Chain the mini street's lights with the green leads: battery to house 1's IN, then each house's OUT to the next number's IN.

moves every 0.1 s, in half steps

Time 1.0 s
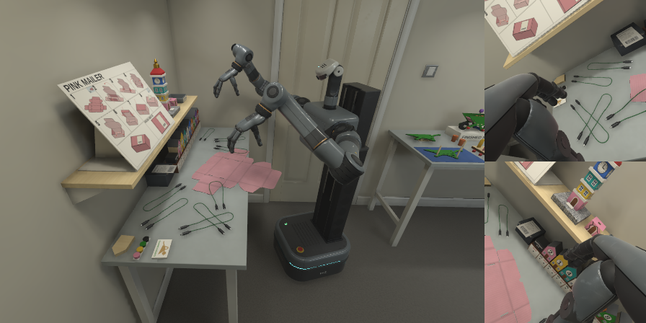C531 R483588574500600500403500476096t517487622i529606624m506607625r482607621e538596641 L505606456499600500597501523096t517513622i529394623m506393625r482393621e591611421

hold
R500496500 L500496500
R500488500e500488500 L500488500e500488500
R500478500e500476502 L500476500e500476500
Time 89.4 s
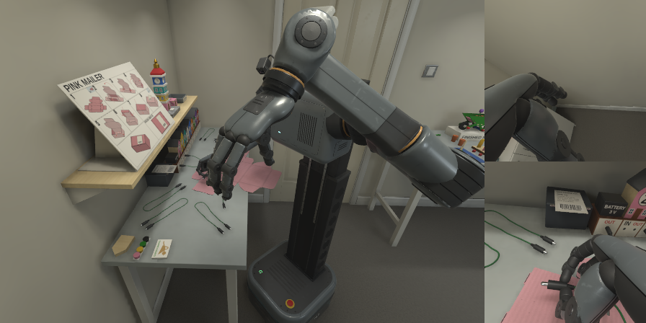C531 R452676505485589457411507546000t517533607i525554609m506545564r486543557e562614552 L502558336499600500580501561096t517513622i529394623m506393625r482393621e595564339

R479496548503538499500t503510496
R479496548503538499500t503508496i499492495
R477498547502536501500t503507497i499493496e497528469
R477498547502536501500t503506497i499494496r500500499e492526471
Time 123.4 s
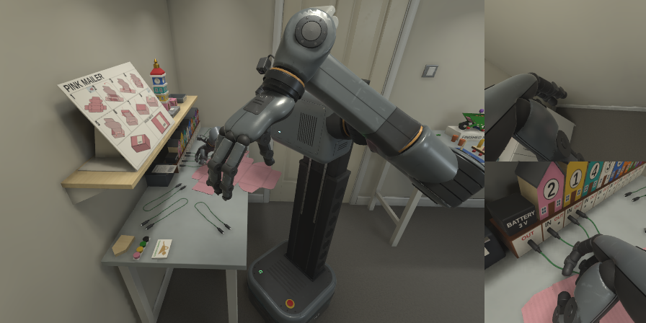C531 R441674531467587462458523588011t517527608i526566609m506544575r487540567e555620549 L502558336499600500580501561096t517513622i529394623m506393625r482393621e595564339

R520502433502462501500
R520500433502462501500
R520500433501460503500
R520500433501460503500
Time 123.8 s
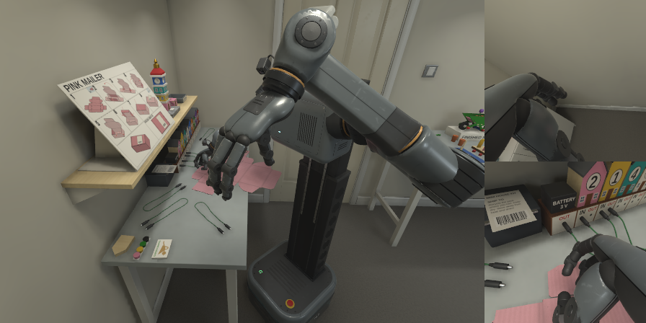C531 R446674516478587456435520573011t517527608i526566609m506544575r487540567e556617552 L502558336499600500580501561096t517513622i529394623m506393625r482393621e595564339

R520500433501462503500e489484522
R519502432499462502500e482484523
R519502432499462502500e479486520
R519500432501462503500e476490516
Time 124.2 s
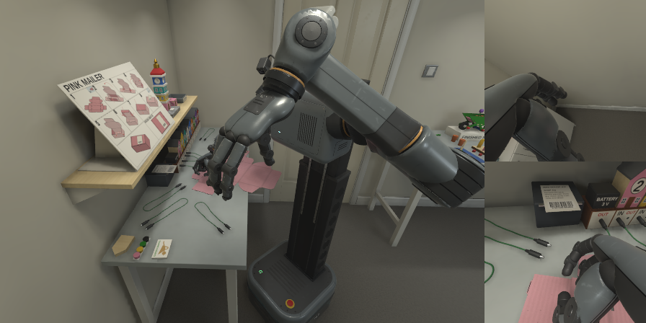C531 R450674501490587452417519552011t517527608i526566609m506544575r487540567e554614557 L502558336499600500580501561096t517513622i529394623m506393625r482393621e595564339

R519500430501462503500e472492517
R519500430499462502500e467494517
R520502433499462502500e463494517
R520502433499462502500
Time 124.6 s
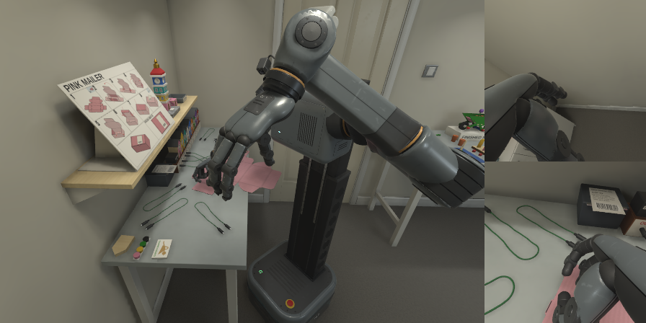C531 R455675486501588452405516526011t517527608i526566609m506544575r487540567e547613560 L502558336499600500579501561096t517513622i529394623m506393625r482393621e595564339

R519500430499462504500
R519500430499460504500
R519500430499462502500
R519500430499462502500
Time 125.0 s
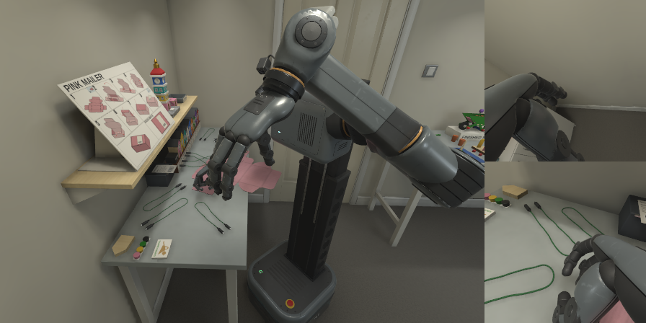C531 R460675471513588454401514498011t517527608i526566609m506544575r487540567e536613561 L502558336499600500579501561096t517513622i529394623m506393625r482393621e595564339

R519500430499462502500e431498500
R519500430499462504500e426498496
R517500429497462503500e426502490
R519500430497462501500
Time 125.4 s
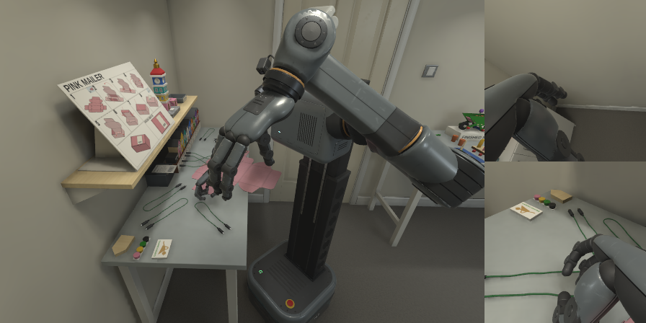C531 R464675458522588458404511474011t517527608i526566609m506544575r487540567e521613560 L502558336499600500579501561096t517513622i529394623m506393625r482393621e595564339

R519500430497462501500
R520500428497462503500
R519500430497462503500
R519500430497462501500
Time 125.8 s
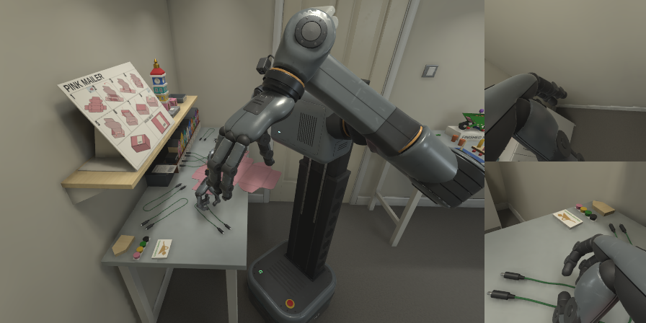C531 R469675441533588465417509445011t517527608i526566609m506544575r487540567e506615555 L502558336499600500579501561096t517513622i529394623m506393625r482393621e595564339

R519502432499464502500
R516508444497470501500
R511514461497478501500
R506514479498488499500
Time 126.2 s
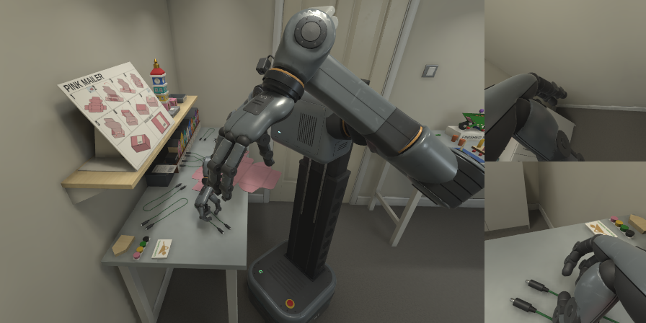C531 R473677429539588472431507428011t517527608i526566609m506544575r487540567e494616547 L502558336499600500579501561096t517513622i529394623m506393625r482393621e595564339

R503514493
R501508498
R502504501500500500500
hold
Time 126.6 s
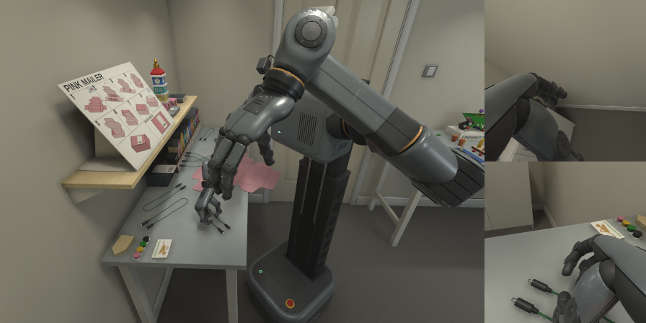C531 R473679428540588473433507426011t517527608i526566609m506544575r487540567e493617545 L502558336499600500580501561096t517513622i529394623m506393625r482393621e595564339

hold
R504504495
R509512488500502500500
R516522483500504500500
R522528478500504500500
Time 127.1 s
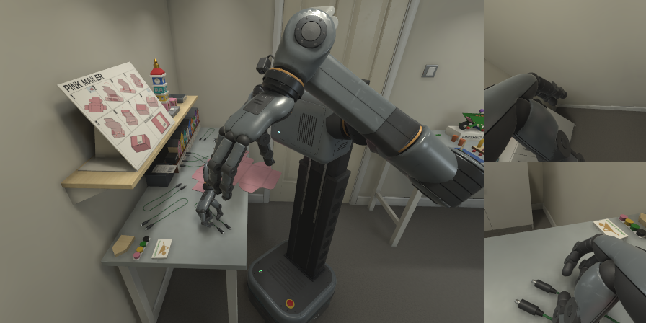C531 R475682426539588472432507427011t517527608i526566609m506544575r487540567e495620543 L502558336499600500580501561096t517513622i529394623m506393625r482393621e595564339

R520530482500504500500
R514528486
R507524494
R501518498
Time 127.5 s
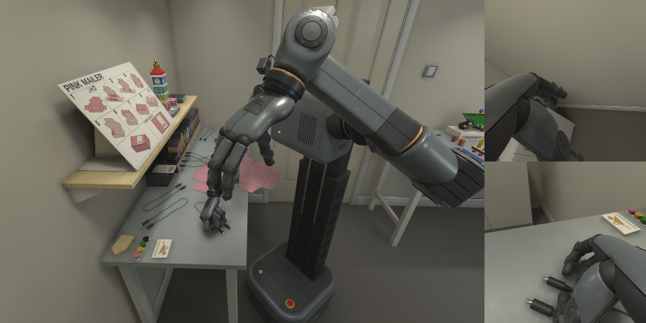C531 R478688423539588471431507428011t517527608i526566609m506544575r487540567e499625540 L502558336499600500579501561096t517513622i529394623m506393625r482393621e595564339

R500512500
R500510500
R500510500
hold
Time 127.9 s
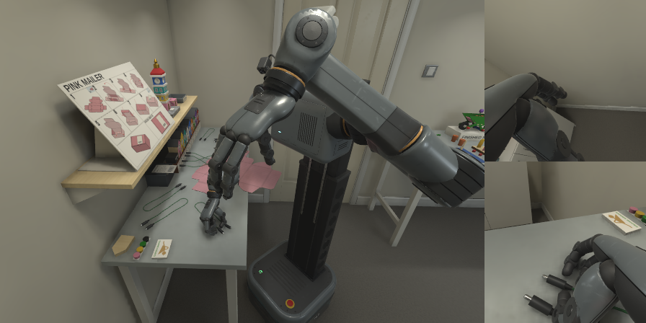C531 R478689423539588471431507428011t518527607i526566609m506544575r487540567e499625539 L503558337499600500580501561096t517513622i529394623m506393625r482393621e595564339

hold
Rt499499502
hold
Ri500500501
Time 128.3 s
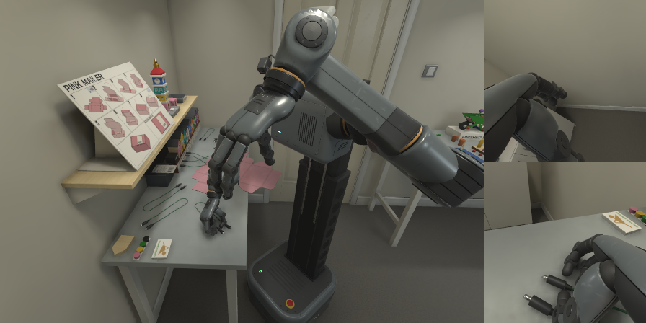C531 R478689423539588471431507428011t518527607i526566609m506544575r487540567e499625539 L502558336499600500580501561096t517513622i529394623m506393625r482393621e595564339

R499504502
R499502504
Rt498499502
hold
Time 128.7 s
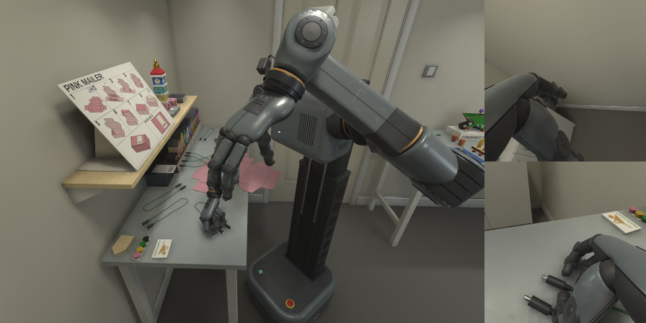C531 R478688423539588471431507428011t518527608i526566609m506544575r487540567e499625539 L502558336499600500579501561096t517513622i529394623m506393625r482393621e595564339

R499506502t499503501i500496500
Rt499504500i499494499
hold
Rt499503500i499495500
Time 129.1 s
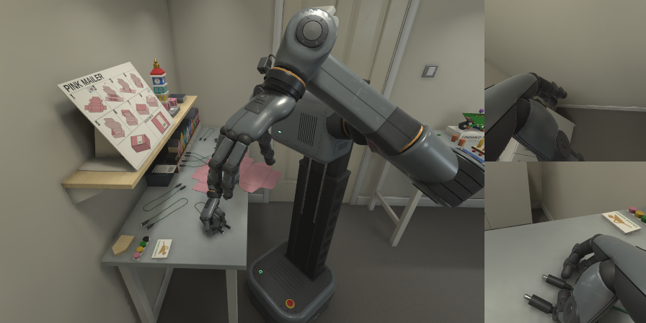C531 R478688423539588471431507428006t518530607i525560609m506544575r487540567e499625539 L503558336499600500579501561096t517513622i529394623m506393625r482393621e595564339

Ri499495500
Ri499495500
Rt499502501i499495500
Rt499500501i500499500
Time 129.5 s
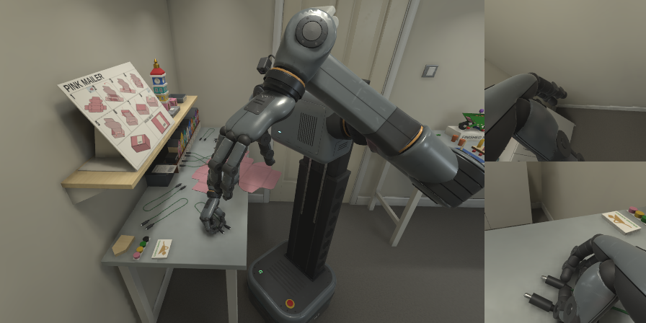C531 R478688423539588471431507428001t518532607i525555609m506544575r487540567e499625539 L502558336499600500580501561096t517513622i529394623m506393625r482393621e595564339

Rt499502500i500497499m500500499r500500499
Rt500504499i500495497m500500497r500500497
R499504502
R499502502m500500497r500500497
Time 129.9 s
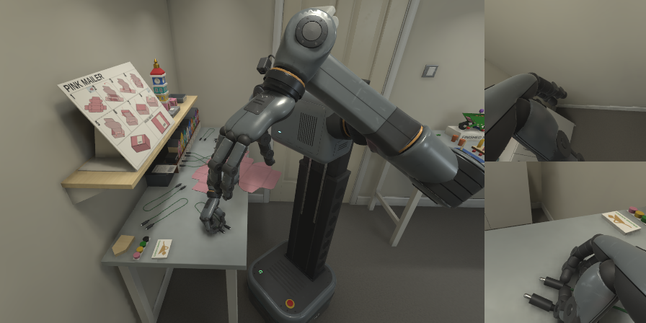C531 R478688423539588471431507428000t518532607i525554609m506544572r487540564e499625539 L502558336499600500580501561096t517513622i529394623m506393625r482393621e595564339

R497496501m500500497r500500497
R497488501t500504499m500500497r500500497
R500482500t500503499i500497498m500500497r500500497
R500480500i500497499m500500497r500501498
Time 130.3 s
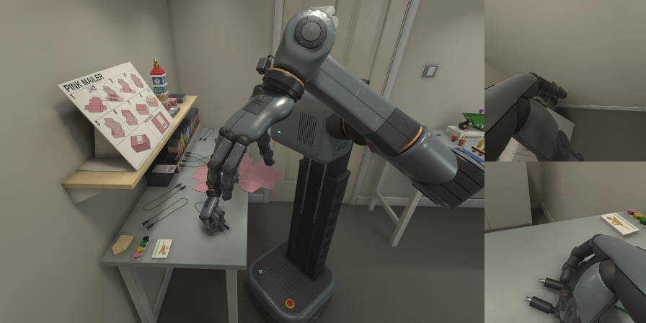C531 R478687423539588471431507428000t517532607i525554609m506544569r487540561e499625540 L502558336499600500579501561096t517513622i529394623m506393625r482393621e595564339

R500484500m500500499
R500492500r500501500
Rm500500501r500500501
hold
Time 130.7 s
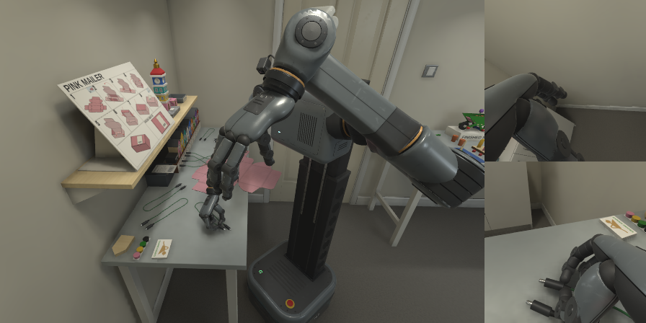C531 R478684423539588471431507428000t517532607i525553609m506544568r487541560e499624540 L502558336499600500580501561096t517513622i529394623m506393625r482393621e595564339

hold
hold
hold
hold
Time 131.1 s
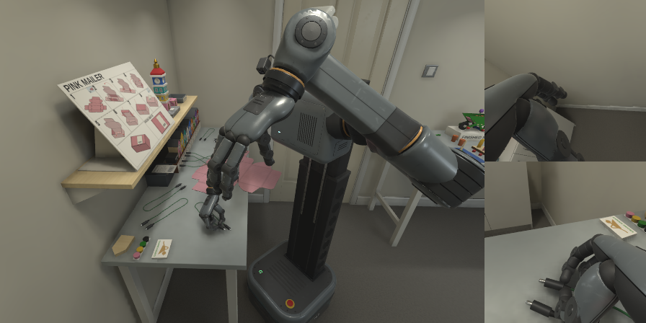C531 R478684423539588471431507428000t517532607i525553609m506544568r487541561e499624540 L502558336499600500580501561096t517513622i529394623m506393625r482393621e595564339

R499490502500502500500t501504499i500496498
R500480506500504500500t501505498i500495497m500500499r500500499
R499474519499510502500m500500498r500501498
R499474536499516502500t501506498i500494497m500500497r500501497
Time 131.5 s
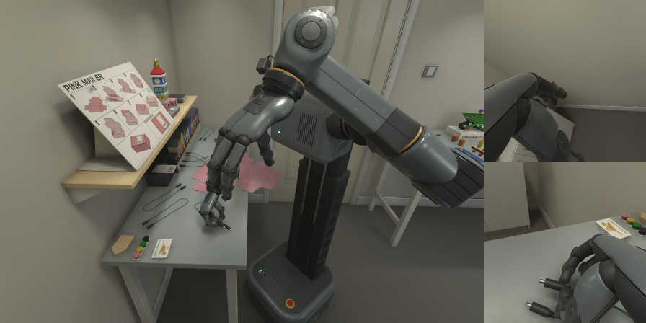C531 R477681425537588470428507431000t517532608i524553609m506544567r487541560e500623543 L502558336499600500579501561096t517513622i529394623m506393625r482393621e595564339

R500482558502526501500t501507498
R499488573502534501500m500501498r500501498
R499494579502536501500t502508497i499493496m500501498
R499496579501538503500t502509496i499492495
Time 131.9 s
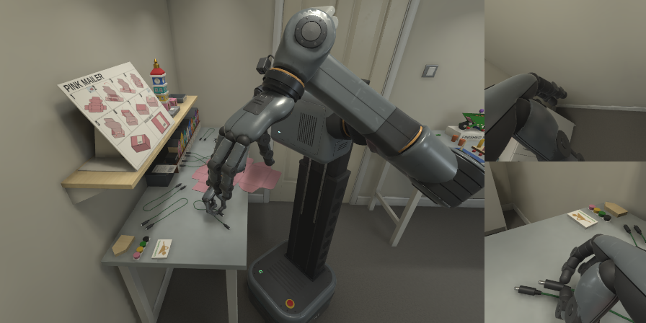C531 R477677439529588463414507449000t516533608i524553609m506545564r486543557e516621553 L502558336499600500580501561096t517513622i529394623m506393625r482393621e595564339

R498496581501538503500t502510495i499491494e600480536
R498496581500538500500t503511495i499490494e599476527
R499496579500538500500t503512494i499490493e601478517
R499496579502538501500e603478507
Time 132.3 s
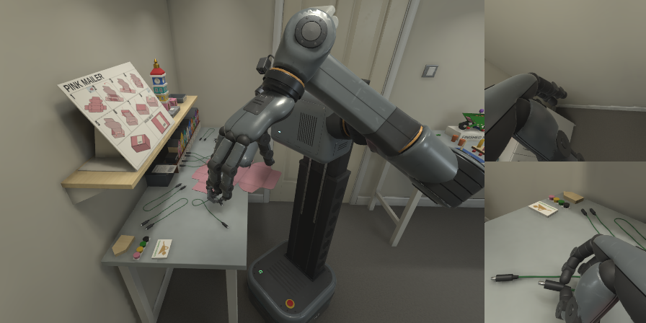C531 R476676454519588457404507471000t516533608i524553609m506545563r486543557e537616559 L502558336499600500580501561096t517513622i529394623m506393625r482393621e595564339

R499496577502538501500e600476499
R499496577502538501500t504512494e596474491
R499496577501538503500e592474485 L500500500
R499494579501540503500
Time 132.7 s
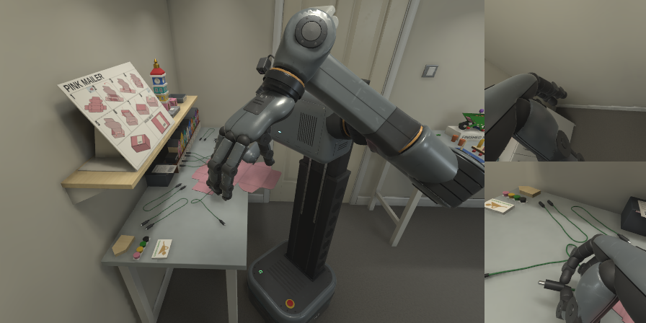C531 R475675473504589454400506503000t516533608i524553609m506545563r486543557e558610557 L502558336499600500579501561096t517513622i529394623m506393625r482393621e595564339

R496496576502538501500
R492498574503538499500
R484498573502538501500
R474500569502538501500t504511495i499491495
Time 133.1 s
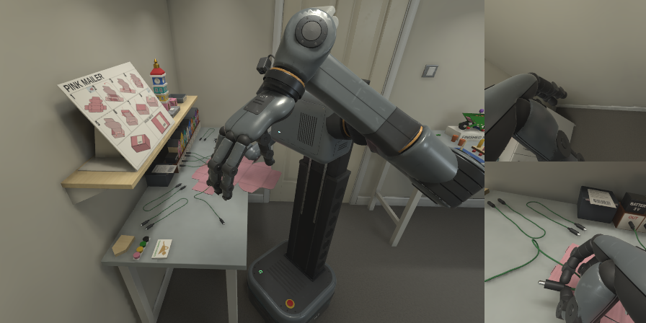C531 R472674489491589455405506531000t516533608i524553609m506545563r486543557e573607550 L502558336499600500579501561096t517513622i529394623m506393625r482393621e595564339

R469502567502538501500t504512494i499490494e522514468
R464504568502540501500e509518473
R464504568503540499500e494518489
R463502567503538499500e485520494
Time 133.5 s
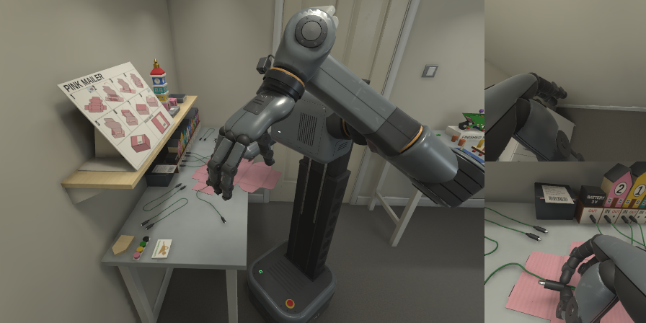C531 R465675504479590461418506557000t516533608i524552609m506545563r486543557e575610546 L502558336499600500580501561096t517513622i529394623m506393625r482393621e595564339

R463502565502538501500e486526488
R463502565502538501500t504511495i499492495e479524494
R463502567502538501500t504512494i499491494e471522503
R461502566503538499500t504511495i499492495e468526498
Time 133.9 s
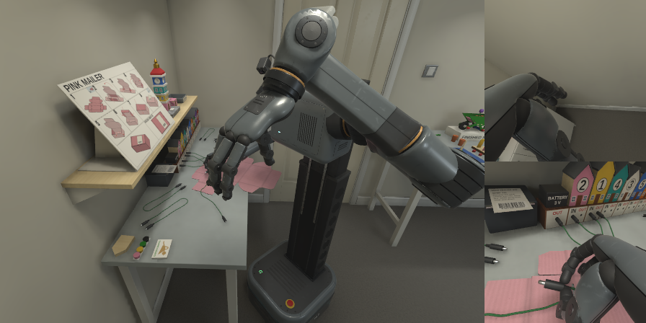C531 R456675519469590469437506578000t516533608i524553609m506545563r486543557e570615545 L502558336499600500579501561096t517513622i529394623m506393625r482393621e595564339

R463502567503538499500t504512494i499491494e469534486
R463502565503540499500t504511495i499492495e469538481
R463502565503538499500t504512494i499491494e462538481
R461502564502538501500i499490494e458536481
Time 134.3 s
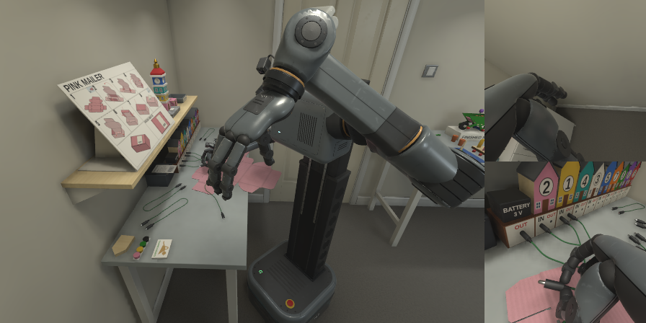C531 R449676532463590478459505591000t516533608i524553609m506545563r486543557e563622542 L502558336499600500580501561096t517513622i529394623m506393625r482393621e595564339

R461502564502538501500e453536483
R461502564503538499500t504511494i499492495e447534483
R461502564503538499500t504512494i499491494e441532485
R461502564503538499500i499490494
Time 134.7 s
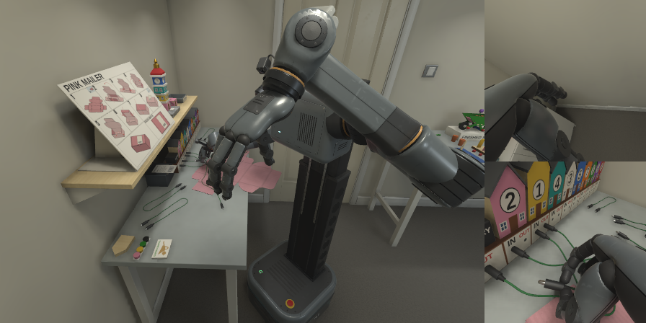C531 R440677548459591491489505599000t516533608i524553609m506545563r486543557e552629539 L502558336499600500580501561096t517513622i529394623m506393625r482393621e595564339

R461504560501536498500e437532475
R462506552501530498500
R465512533503520499500
R467514519502512501500t504511494i499492495
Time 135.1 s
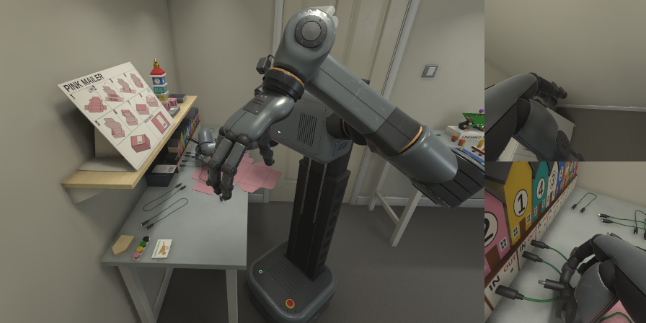C531 R432678559459591500511504599000t516533608i524553609m506545563r486543557e539634535 L502558336499600500580501561096t517513622i529394623m506393625r482393621e595564339

R477514510t504510495i499493496
R486510503t504506497i500496498r500500499
R492506499
hold
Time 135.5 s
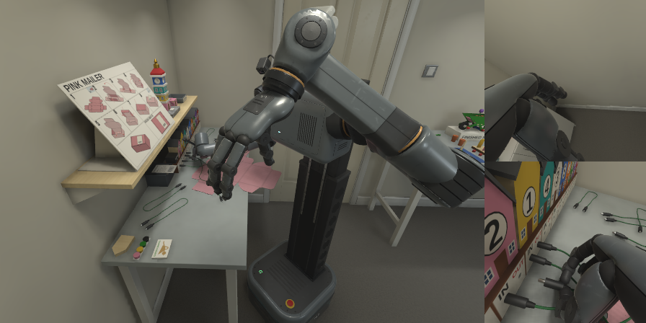C531 R428681561459591501513504599000t517533608i524553609m506545563r486543556e535635534 L502558336499600500579501561096t517513622i529394623m506393625r482393621e595564339

R500500500
hold
hold
R496500500
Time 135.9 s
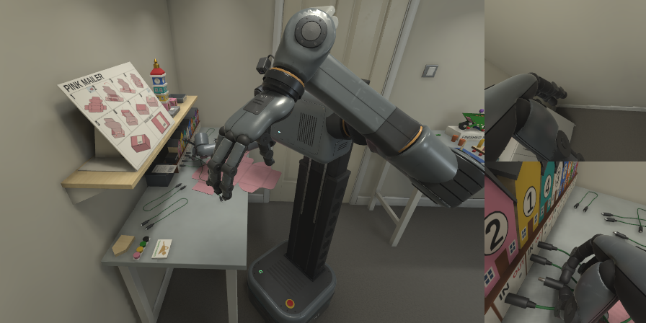C531 R428681561459591502513504599000t518533608i524553610m506545563r486543556e535635534 L502558336499600500579501561096t517513622i529394623m506393625r482393621e595564339

R488502502503498499500
R480502503503494497500
R476504501503494497500
R478502502503496497500
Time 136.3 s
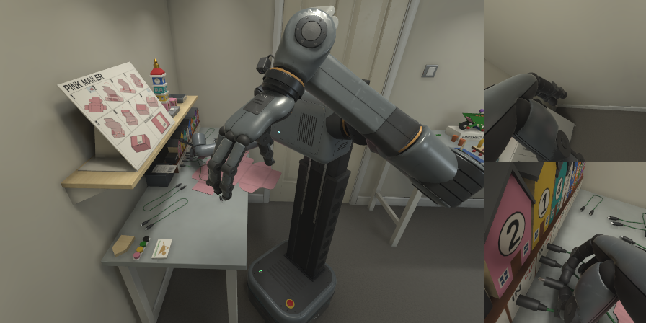C531 R423682561460592502510502599000t518533608i524553610m506545563r486543556e531635535 L502558336499600500580501561096t517513622i529394623m506393625r482393621e595564339

R482502501503498499500
R487500501t500506497i499494496
R489498500
R491498501
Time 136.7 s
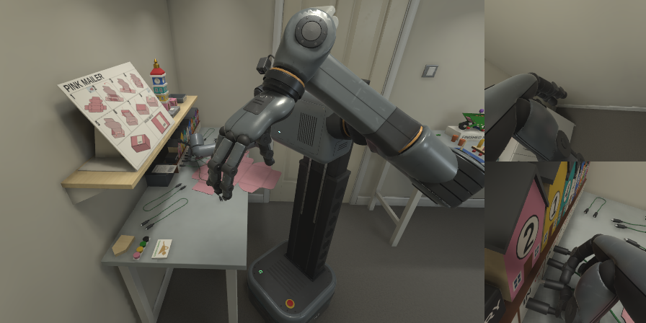C531 R421682561460592503509501600000t516533608i524553609m506545563r486543556e528635535 L502558336499600500580501561096t517513622i529394623m506393625r482393621e595564339

R494500500
Rt502507498
Rt503508497i500493496
Rt503509496i499492495
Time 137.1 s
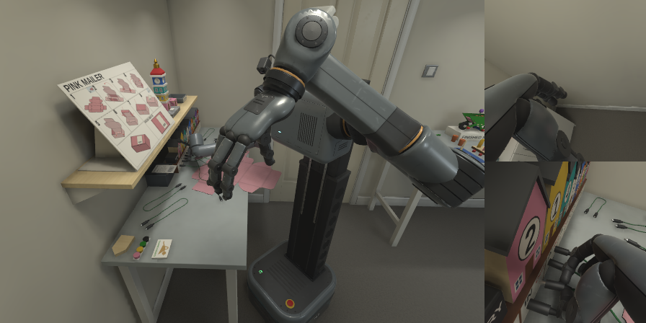C531 R420682562460592503509501600000t515533608i524553609m506545563r486543556e527635535 L502558336499600500580501561096t517513622i529394623m506393625r482393621e595564339

Rt503510496i499491495
Rt503512495i499489494
R500500500
R504500500i499489493
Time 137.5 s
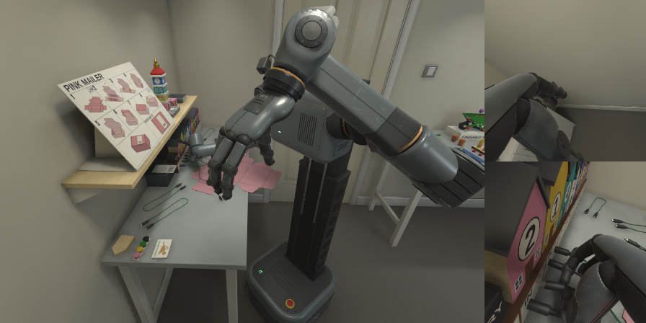C531 R421681561460592503509501600000t515533608i524552609m506545563r486543556e528635535 L502558336499600500580501561096t517513622i529394623m506393625r482393621e595564339

R511502500t504511495i499490494
R515502500t503508497i499493496
R515500500t503507497i499494497
R511500500
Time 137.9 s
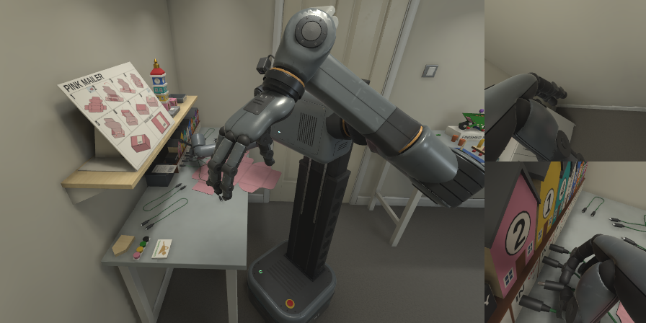C531 R423682561460592503509501600000t515533608i524552610m506545563r486543556e530635535 L502558336499600500579501561096t517513622i529394623m506393625r482393621e595564339

R506500500
hold
hold
hold
